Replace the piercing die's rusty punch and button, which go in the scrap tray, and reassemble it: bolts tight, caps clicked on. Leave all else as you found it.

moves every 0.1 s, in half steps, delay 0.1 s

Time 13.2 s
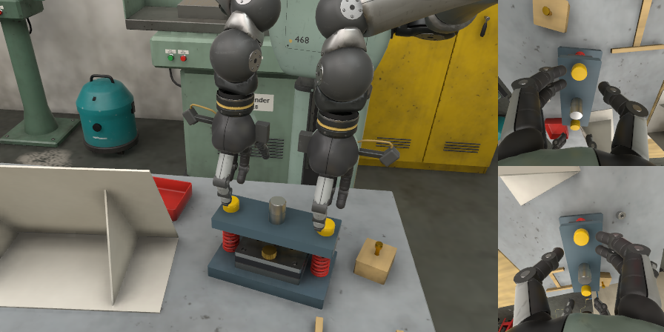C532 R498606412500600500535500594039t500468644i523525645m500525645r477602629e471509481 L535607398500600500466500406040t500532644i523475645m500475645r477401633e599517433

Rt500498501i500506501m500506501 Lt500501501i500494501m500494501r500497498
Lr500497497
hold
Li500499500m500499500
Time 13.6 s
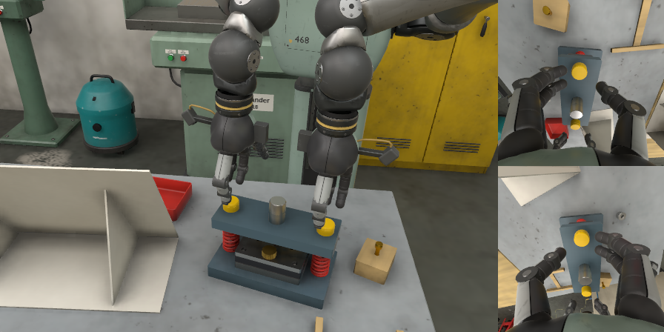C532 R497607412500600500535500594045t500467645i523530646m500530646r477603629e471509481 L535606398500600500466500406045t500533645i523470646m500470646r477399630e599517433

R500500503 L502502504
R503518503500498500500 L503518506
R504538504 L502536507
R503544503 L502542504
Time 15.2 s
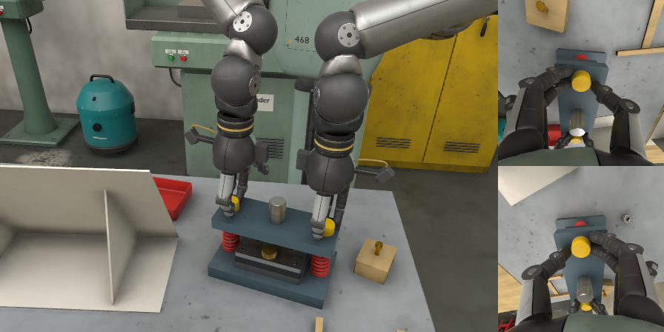C532 R498616413500600500534500594024t500479645i523519646m500520647r477603629e470514479 L535615399500600500466500406024t500521645i523481647m500480647r477397629e599521431

Rt500512494i500493496m500490495r500497503 Lt500478489i500515493m500518492r500506505
Rt500525486i500484492m500479490r500494505 Lt500467480i500522488m500527486
Rt500531482i500478490m500474488r500493506 Lt500469482i500520490r500506505
Rt500527485i500482492m500475489r500493505 Lt500468482i500522490m500529487r500506505
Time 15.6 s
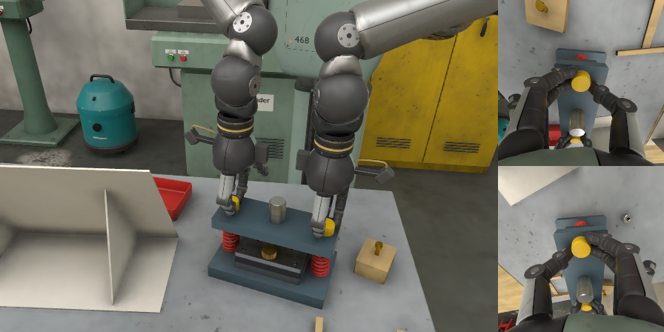C532 R498616412500600500534499594020t500482643i523514644m500519646r477599632e470514479 L535616399500600500466500406019t500518644i523486645m500481646r477402633e599522431

Rt500529485i500480492m500473489r500494505 Lr500507505
Rt500530484i500479491m500472488r500493505 Lr500507505
R500492503r500493504 L502492504r500507504
R500486503r500496503 L502488504r500507504
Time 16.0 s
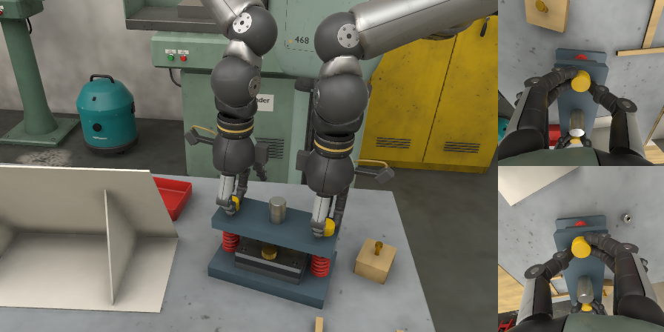C532 R498616412500600501534499594019t500482643i523514644m500519646r477591638e470514479 L535616399500600501466501406019t500518644i523487645m500481646r477410639e599522431

R500482503 L502482504i500521490r500506504
R502478504 L502478504m500530486r500506503
R502486504t500528485i500480491r500501499 L500482503t500470484i500520491m500529487
R499488501t500523489i500484493m500476490 L499488501t500475488i500516494m500525490
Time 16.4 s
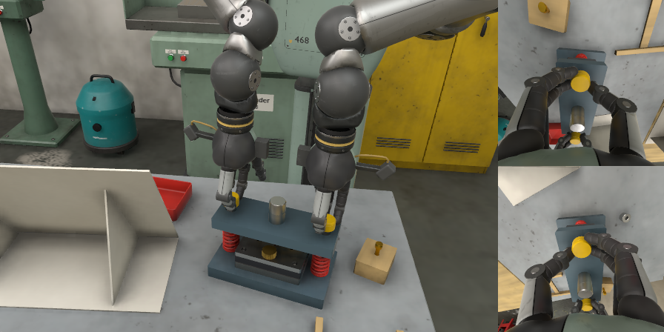C532 R498613413500600500534500594019t500483643i523514645m500520646r477589640e471512480 L536613399500600500466500406019t500518644i523486645m500481646r477418644e600520432

R500470500t500520491i500487495m500478492 L501470501t500478490i500513495m500523491r500503501
R506450505500498500500r500498501 L506450505r500504501e501462517
R532452524500494500500i500486494r500496502 L534452531500494500500i500514494r500503501e534450520
R559468542500488500500 L565466559500488500500e574464513
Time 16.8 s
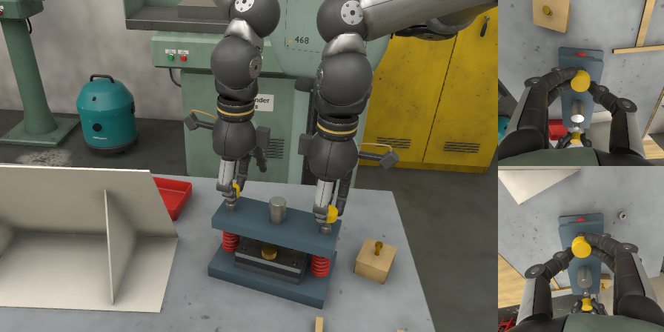C532 R499606413500600500533500594020t500482643i523514645m500520646r477587641e472507482 L537606400500600500466500406020t500518644i523486645m500480646r477423645e603513435

R578484551500484500500m500478491r500496502 L586482572500484500500e598484508
R585496552500484500500 L592494575500482500500t500475488i500517493m500526489e600498509
R585502552500484500500r500496502 L590500573501482499500t500472485i500520491m500528487e597500515
R580502551500484500500 L586500572501484499500t500469482i500522489m500531485r500499500e589488527
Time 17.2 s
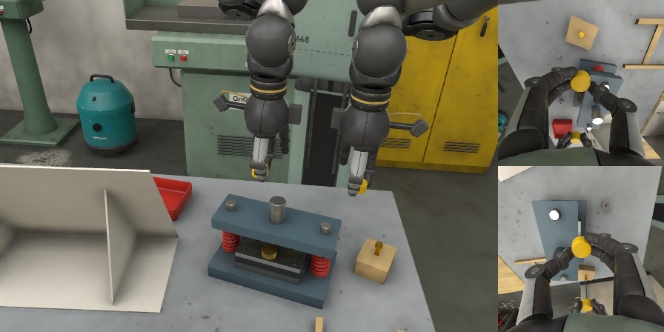C532 R516603424500600500522500598020t500482643i523514645m500520646r477583643e475504483 L555603415500600499478499402019t500518644i523486645m500480646r477423645e626510438

R579502553500482500500 L585502576501484499500t500469483i500522490e587488532
R579510553500482500500 L583510578501484499500e585504528
R567536545501486499500 L570536563501486499500e566526514
R551568533503490500500 L553566545501490499500
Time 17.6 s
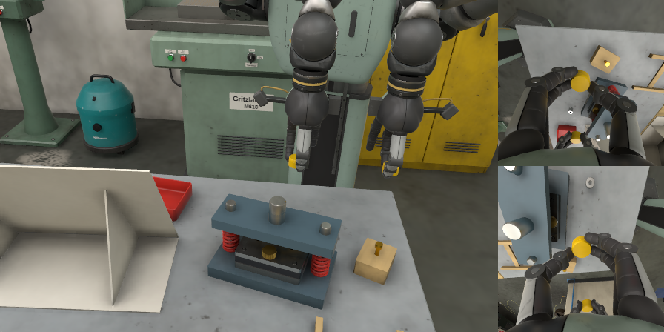C532 R534605434500600499509501600020t500482643i523514645m500520646r477580644e481504481 L573605431500600499490499401019t500517643i523486645m500480646r477422645e644511443

R525592517 L527590524501494499500t500471485i500520491m500530486r500501500
R506600505 L506600508t500476489i500516494m500526489r500502501
R496602502t500523489i500483492m500475489r500499500 L497604503t500477489i500515494m500525489
R496602504t500526487i500481491m500473488 L499604504500500500500t500474487i500518492m500528488
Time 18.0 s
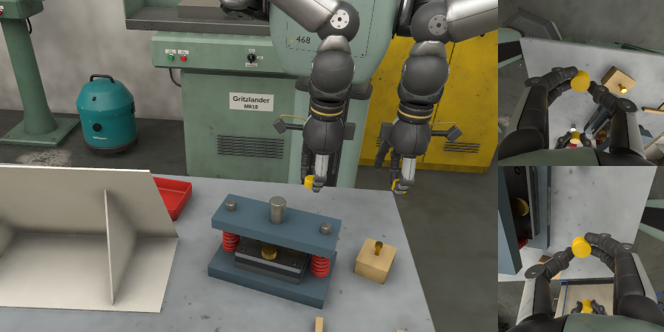C532 R539625437500600501506499600020t500482643i523514645m500520646r477580644e484517473 L578625435500600500494500400019t500517643i523486646m500480646r477423645e644523438

R499586504499498499500t500529484i500478489m500470485r500498500 L502586504t500471484i500521490m500530485r500499500e492570474
R500570503i500479490m500470486 L503568503t500469483i500522489m500531485e496566480
R500548503 L500548503
R499530501t500528486i500480491m500472487r500499501 L499530501t500471485i500520491m500530486
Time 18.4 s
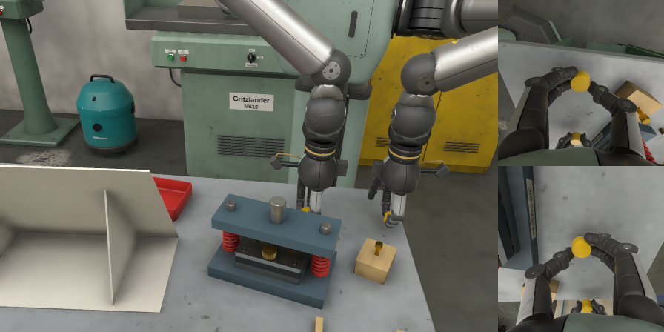C532 R539643437500600501506499600019t500482643i523514645m500519646r477578645e486527469 L579643435500600500494500400019t500517643i523486645m500480646r477422646e642535433

R497514503t500522490i500485494m500476490r500498501 L497514503t500474487i500518492m500528487
Rt500520492i500487495m500478491r500499501 Lt500479491i500514495m500524490
Lt500475488i500516493m500526488
Rt500524489i500484493m500476490r500501500 L499500501t500472486i500519492m500529487
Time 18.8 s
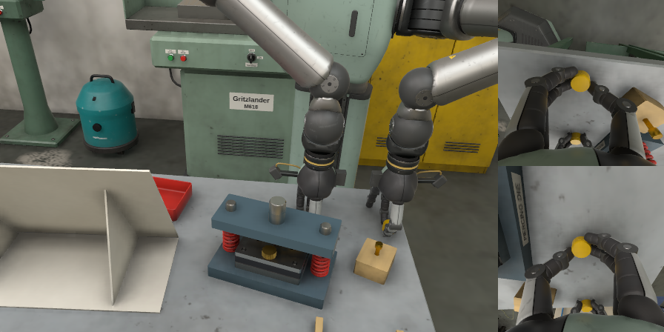C532 R539646437500600501506499600019t500482644i523514645m500519646r477577646e486529469 L579646435500600500494500400019t500518644i523486645m500481646r477422646e642537433

Rt500521491i500486494m500479492 Lt500476488i500517493m500525490
Rt500508497i500495498m500492497 L499498501t500490497i500506498m500510497
R499496501t500499500i500501500m500500501r500499500 L499496501t500501500i500499500m500500501
Rm500501500 Lm500499500
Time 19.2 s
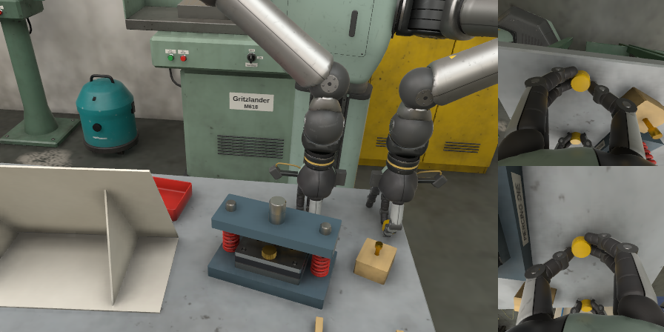C532 R539646437500600501506499600022t500481644i523515645m500520646r477577646e486529469 L579645435500600500494500400021t500519644i523485646m500480647r477422646e642537433

Ri500501500 Li500499500
Rt500500499m500501500 Lt500500499m500499500
Rt500498500i500502500m500502500 Lt500502500i500498500m500498500
Rt500493500i500509500m500506499r500508497 Lt500507500i500491500m500494499r500493496
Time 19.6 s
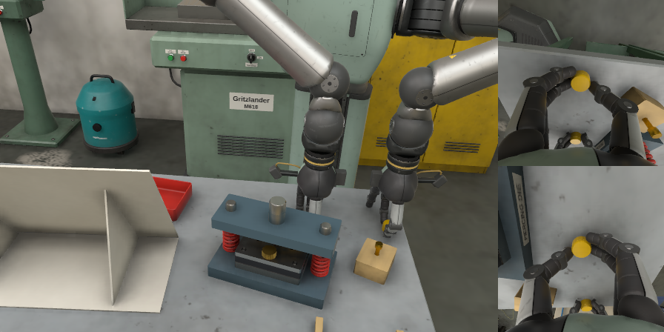C532 R539645437500600501506499600025t500479644i523517645m500522647r477576646e486529469 L579645435500600500494500400025t500521644i523483646m500478647r477422646e642536433

R499496501t500487501i500515501m500511500r500517491 L499494501t500512500i500485500m500489499r500486492
R499474501t500486501i500516501m500512500r500517491 L499472501t500514501i500485501m500489500r500485491
R499446504t500487501i500514501m500512501r500513491 L499446501t500513500i500487500m500489500r500485490
R499420504t500488500i500512500m500511500r500510492 L499420504t500512500i500488500m500489500r500488491
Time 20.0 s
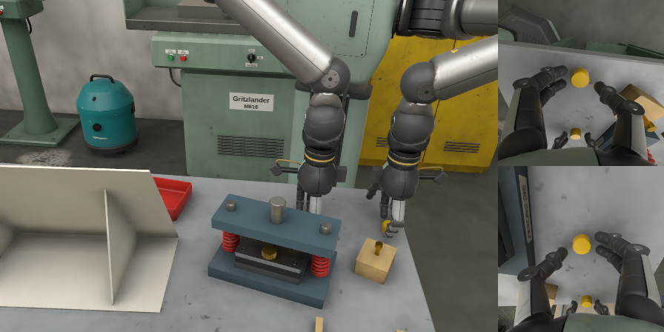C532 R539640437500600500506500600050t500466645i523533646m500534647r477594636e485525470 L579640435500600500494500400049t500534645i523468647m500466646r477407637e643534434

R499404504t500489500i500510500m500509500r500508493e494438524 L499402504t500511500i500489500m500490500r500491493e517446523
R500396503r500506495 L500394503e517442526
R499394501500502500500 L497394500m500497500e514446526
R488398495500504500500t500498500 L485400492501502499500e498440523
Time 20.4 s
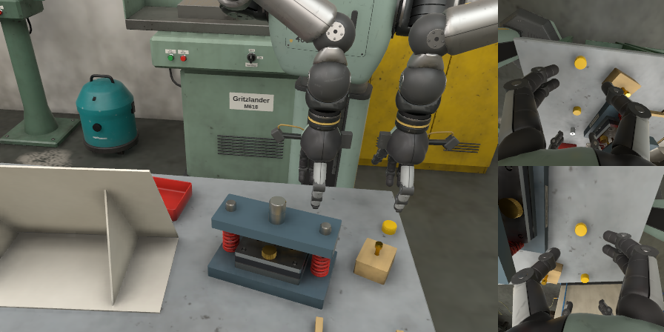C532 R539618437500600500506500600068t500456645i523542646m500543647r477602630e483511477 L578618435500600500494500400068t500543645i523458647m500457646r477398629e648522440

R474408487500506500500 L471410482501506499500e474432520
R452434473500510500500 L446432459500510500500e446444503
R431460460500514500500 L423458442500514500500e423466484
R421482453500514500500 L413482432501516499500e407484475
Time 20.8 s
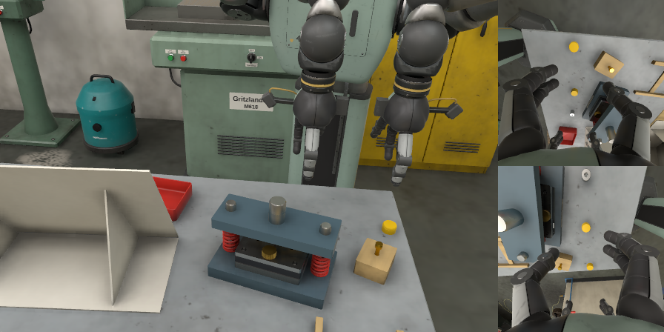C532 R529603431500600500513500599069t500456645i523543646m500543647r477602629e478504482 L568603427500600500487500401069t500544645i523457647m500457646r477398629e637510441

R420490452500516500500 L410492430500516500500e401492475
R421492453500516500500 L412494431497516500500
R421492453500516500500 L412494434497516500500
R421496453499516501500 L412498434499516501500
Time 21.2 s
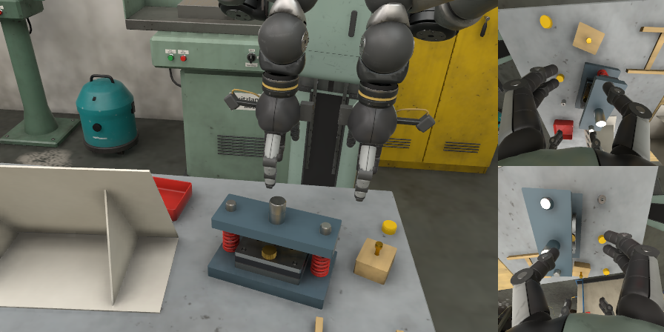C532 R512602420501600500525499597069t500456645i523543646m500543647r477602629e473505483 L549602411501600501475501403069t500544645i523457647m500457646r477398629e615509437

R425502454499516501500 L415504436499516501500
R444524466500512500500 L435524452499512501500
R468542482500508500500 L465542473497506500500
R488532492 L488534489
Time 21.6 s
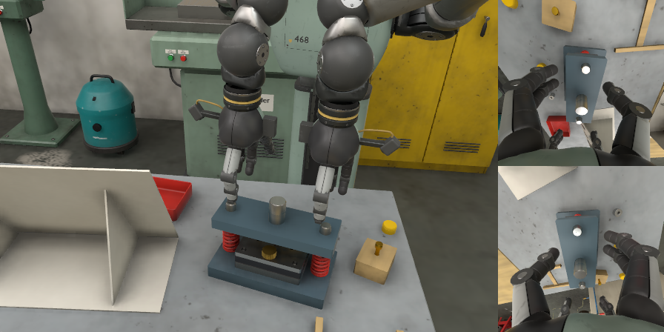C532 R499607412501600501534499594069t500456645i523543646m500543647r477602629e472510480 L534607400501600501466501406069t500544645i523457647m500457646r477398629e598514435

R500510500
L502498504499500501500
hold
hold
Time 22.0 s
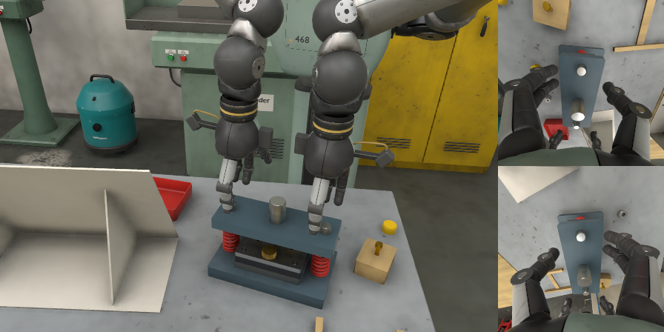C532 R499608412500600500534500594069t500456645i523543646m500543647r477602629e471511480 L534608400500600500466500406069t500544645i523457647m500457646r477398629e598515434

Lt500504501i500492501m500496501
Lt500514503i500478500m500486502
Lt500524502i500458493m500476501
R502498504 Lt500526499i500456488m500475499
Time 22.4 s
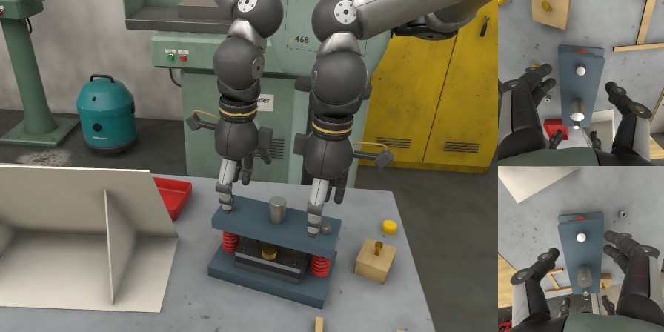C532 R499609412500600500534500594069t500456645i523543646m500543647r477602629e471511480 L534609400500600500466500406095t500556647i523435647m500444649r477398629e598515434

Li500468487m500482498
Lt500511498i500486491
Li500490492
hold
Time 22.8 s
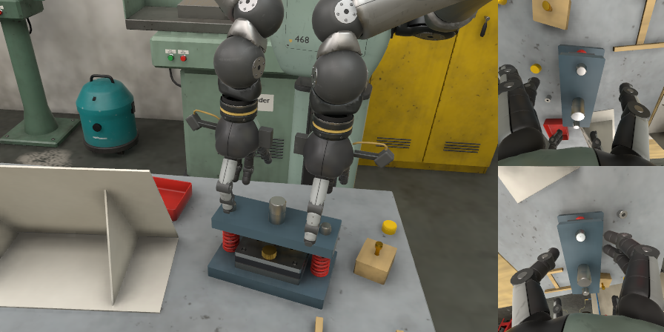C532 R499609412500600500534500594069t500456645i523543646m500543647r477602629e471511480 L534608400500600500466500406126t500575645i523404635m500426647r477398629e598515434

Li500492493
Rt500496501i500507501m500504501 Li500496496
Rt500486503i500524500m500514502
Rt500479502i500544492m500524501 Li500498498
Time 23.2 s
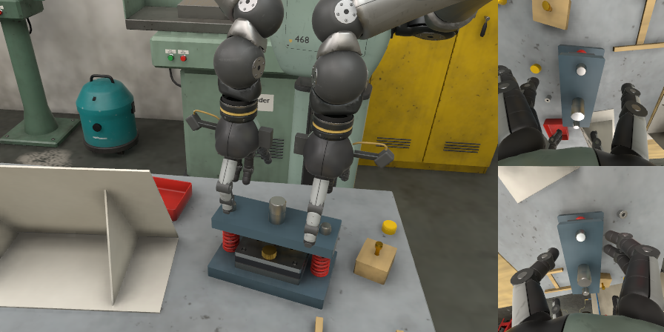C532 R499609412500600500534500594079t500451646i523551647m500548648r477602629e471511480 L534608400500600500466500406126t500576645i523400631m500426646r477398629e598515434

Rt500476500i500545487m500525499 Li500498498
Rt500484499i500532486m500518498
Rt500487497i500516490
Rt500493498i500510493
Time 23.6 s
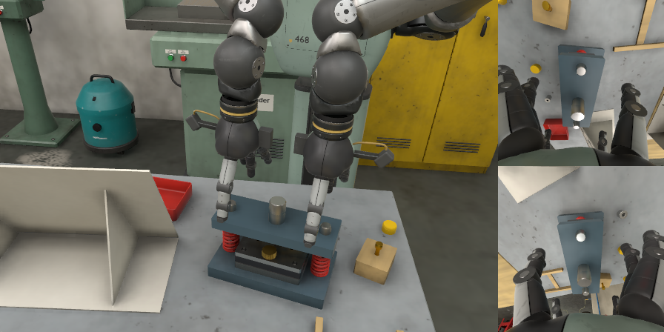C532 R499609412500600500534500594126t500429647i523596634m500574647r477602629e471511480 L534608400500600500466500406126t500576645i523401632m500426646r477398629e598515434

hold
R500500503t500500499m500498500 Lt500498500m500502500
R500510503t500505500m500495500 L501508501t500495500m500505500
R500522503t500508500m500492500 L501522501t500492500m500508500
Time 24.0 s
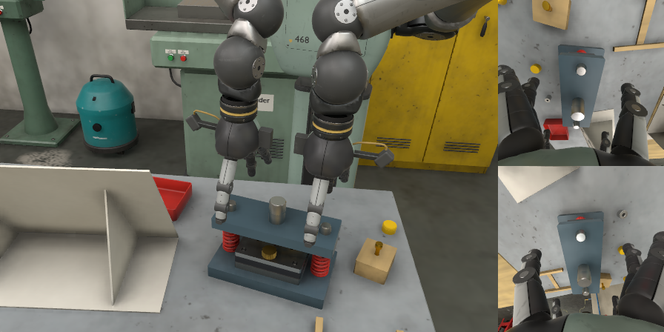C532 R499610412500600500534500594126t500427645i523602630m500572647r477602629e471512480 L534609400500600500466500406126t500574645i523401632m500428647r477398629e598515434

R500530503t500510500m500490500 L501530501t500490500m500510500
R499532501t500509500m500490500 L500534503t500490500m500510500
R500530503t500506502i500499501m500488503r500499501 L502532504t500494502i500497498m500512503
R500528503t500495499i500501500m500501499r500501500 L502528504t500504499i500496497m500499500e493514496
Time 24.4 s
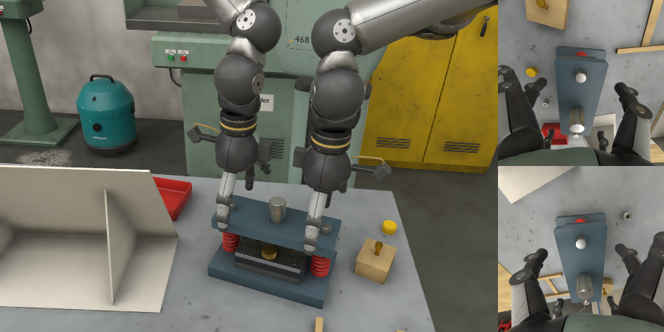C532 R499617412500600501534499594104t500437646i523602630m500559648r477602629e470515478 L534616399500600500466500406104t500563646i523401632m500441647r477398629e597519432

R500522503t500497499m500500499 L500522503t500502499m500500499
R500514503t500501498 L500514503t500499498
R500506503t500505499 Lt500495499
R500502503t500515502i500499501m500479501r500499501 Lt500486501i500500499m500518501r500501501
